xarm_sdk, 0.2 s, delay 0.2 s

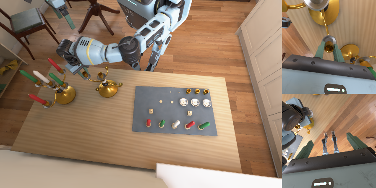R 490 -93 404, 0 0 -100, 0 -100 0, 110. L 588 30 158, 0 1 -100, 99 10 0, 28. Base. Camera 659 614 837, -29 -31 -91, -69 72 -3
right.set_servo_cartesian([489.5, -93.0, 404.5, -179.9, -0.1, 0.0])
right.set_gripper_position(850)
left.set_servo_cartesian([587.5, 30.5, 158.4, 179.7, -0.7, 96.0])
left.set_gripper_position(218)
base.move(0.0, 0.0, 0.0)

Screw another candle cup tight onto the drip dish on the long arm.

right.set_servo_cartesian([489.5, -93.0, 404.3, -179.9, -0.1, 0.0])
left.set_servo_cartesian([587.4, 30.6, 149.4, 179.7, -0.6, 96.0])
left.set_gripper_position(145)
base.move(0.1, 0.0, 0.0)
